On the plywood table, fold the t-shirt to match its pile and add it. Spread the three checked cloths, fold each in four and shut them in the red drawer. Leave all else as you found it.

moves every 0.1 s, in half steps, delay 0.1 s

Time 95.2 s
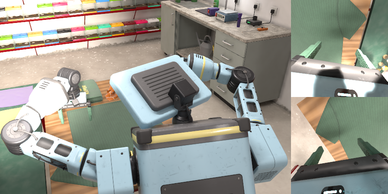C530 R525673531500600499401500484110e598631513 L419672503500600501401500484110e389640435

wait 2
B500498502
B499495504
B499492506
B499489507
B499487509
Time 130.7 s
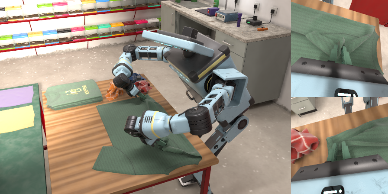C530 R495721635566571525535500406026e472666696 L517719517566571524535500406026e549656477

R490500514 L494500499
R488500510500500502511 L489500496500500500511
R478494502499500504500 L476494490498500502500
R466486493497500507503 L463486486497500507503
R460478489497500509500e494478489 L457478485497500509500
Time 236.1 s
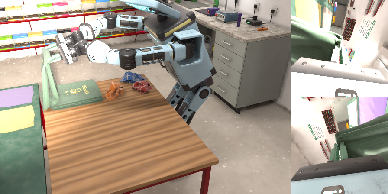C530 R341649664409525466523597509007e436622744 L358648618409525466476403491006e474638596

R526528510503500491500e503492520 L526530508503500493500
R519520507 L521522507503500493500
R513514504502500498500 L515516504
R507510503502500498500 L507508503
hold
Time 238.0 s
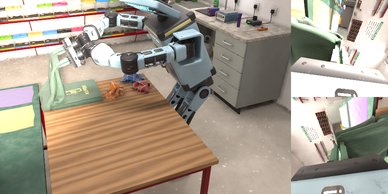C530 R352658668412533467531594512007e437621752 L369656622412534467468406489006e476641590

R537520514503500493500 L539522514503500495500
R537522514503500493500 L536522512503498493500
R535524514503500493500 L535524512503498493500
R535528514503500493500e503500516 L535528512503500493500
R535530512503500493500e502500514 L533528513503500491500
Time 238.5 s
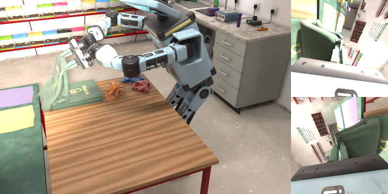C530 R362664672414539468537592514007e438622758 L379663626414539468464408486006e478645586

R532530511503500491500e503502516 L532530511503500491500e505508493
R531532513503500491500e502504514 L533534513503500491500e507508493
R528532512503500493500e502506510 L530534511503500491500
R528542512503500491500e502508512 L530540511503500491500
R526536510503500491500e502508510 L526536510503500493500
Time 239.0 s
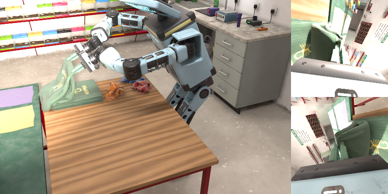C530 R370673675417546469543589516007e439623762 L388672629417546469457411484006e480648584

R524534508503500493500 L524534508503500493500
R517530507503500495500 L519528507503500493500
R511518504 L511518504
R507510503502500498500 L507510503
L502504502
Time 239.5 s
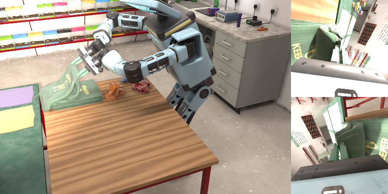C530 R374680677419550470547587518007e439626763 L392678630419550470453413483006e481651583

hold
hold
hold
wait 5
R507504503500500498500 L506504501502500498500
R513510506 L513508504501498496500
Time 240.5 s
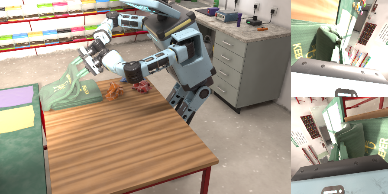C530 R375680677419550470547586518007e439625763 L392679630419550470453414482006e481651583

R522516509501500496500 L522514509501498494500
R526520512503500493500 L528520512503500493500
R530522511503500491500 L532524511503500493500
R532526511503500491500 L534526511503500491500
R533528513505500491500e503498508 L535528512503500491500
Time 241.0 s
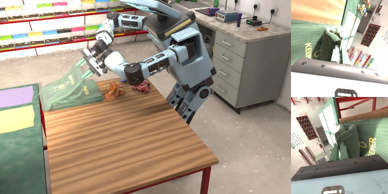C530 R382685679422556471552583519007e440627766 L400684633422556471448417481006e482655583

R533528513505500491500e501498506 L532528511503500491500
R530528511503500491500e501504506 L530530511505500491500e502512498
R531534513505500491500e501510508 L530532511504500489500
R528524512503500493500e503504506 L528522512503500491500
R530536511504500489500 L530536511502500489500
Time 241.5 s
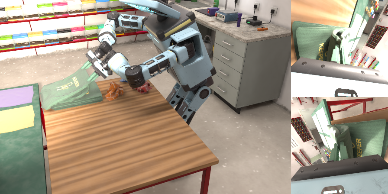C530 R391694683427563473559578522007e440628768 L408692636427563473441422478006e483658582

R526532510504500489500 L528534512505500491500
R528536510504500489500 L528536512505500491500
R526532510503500491500 L526532508503500491500
R522532511503500493500 L524530508503500491500
R515526508503500493500 L517524507503498493500
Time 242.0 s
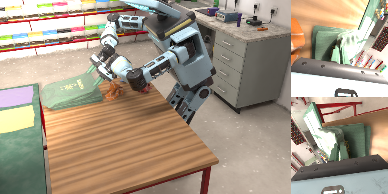C530 R397701685432569475564573524007e441630769 L415700639432569475436427476006e485662583

R511516504 L511516504501498496500
R506508501 L506508501
hold
L500500500
hold
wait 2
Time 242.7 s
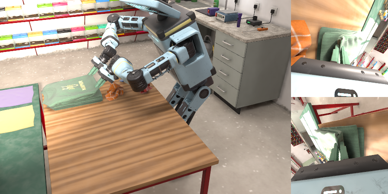C530 R399705686434571475566571525007e441632769 L417703640434570475434429475006e485664583

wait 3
R507510503501500496500 L507510503501500496500
R511520506503500493500 L513522506503500493500
R511526506503500491500 L513528506503500491500
R509528505503500491500e497502494 L509528505503500491500
R507528503503500493500 L507528503503500491500
R504526501503500493500 L504526501503500493500
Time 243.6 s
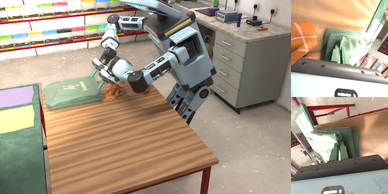C530 R402711687438575477570566526007e440634768 L419709641438575477430434474006e486667584

R502516502 L502514500
L502506500502500498500
hold
hold
hold
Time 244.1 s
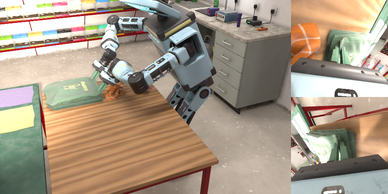C530 R402713687440576477572564527007e440634768 L420711641439576478429435473007e487668584

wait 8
R498502500500500500503 L500504500500500498503
hold
R502500502500500500516 L502502500500500500517
R507496503 L506498501502500500500
R517490505502500498505 L519492507502500498505
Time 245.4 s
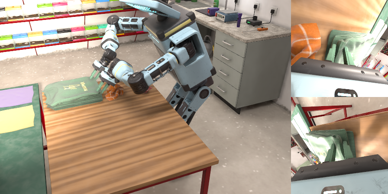C530 R403713688440577477572564527026e440634768 L420712641440576478428436473027e487668584

R537482514503500491500 L539482514503500491500e498490498
R552474520506500487500 L550472520504500487500
R550466518508500485500 L548464518506500485500
R541462513507500481503 L541462515507500481504
R533458513509500478500 L533456513509500478500
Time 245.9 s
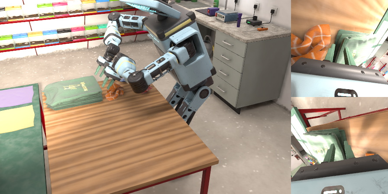C530 R414705692449584481579554529032e442627773 L432704645449584481421446471033e486665583

R530452511510500476500e509450507 L528450512508500476500e486470502
R528446512508500476500e509448505 L526446510508500476500e479448497
R524440510508500476503 L522440509509500478500e477430494
R519440507509500478500 L519440507509500478500e481422493
R513442504509500480500 L513444504507500481503e485422494
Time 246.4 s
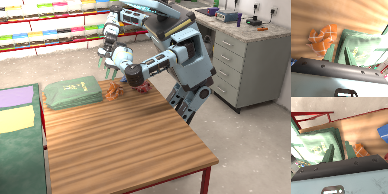C530 R421690694468594488588534533035e445615774 L439689648468594489412466467033e481651583

R507456503506500485500 L506456501506500485500e491434495
R504472501505500491500 L504472499504498489500e495454497
R500486500 L500486502
R500496500 L500498500500500498500
hold
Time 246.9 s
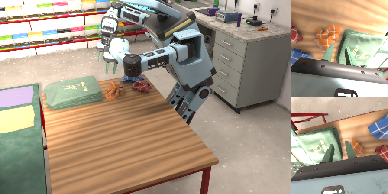C530 R422683695476597491590526534035e446611774 L440682648476597491409474466036e480641582

hold
L500500500
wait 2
B498501500
B491506502
B480512505
R506496497500500500500 B468519508
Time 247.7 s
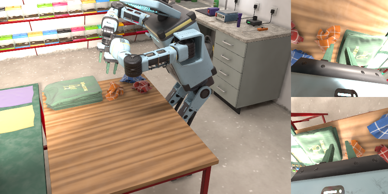C530 R426684693476597491590526534035e450611772 L444682647477597491409475466036e485641580

B458525510
B451529512
B448531513
B448530513
B452528512
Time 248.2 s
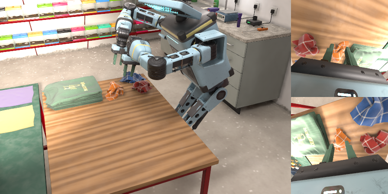C530 R453683681476597490589526538035e469611762 L472682635476597490411474462036e511641572

B458525510
B467520508
B478513505
B490506502
hold
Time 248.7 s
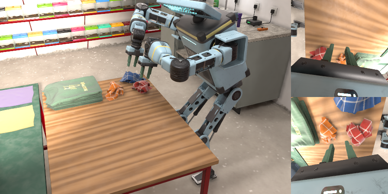C530 R475683673476597489588526541035e491611753 L496682628476597489412474459036e540641565

hold
R498502500
hold
hold
hold
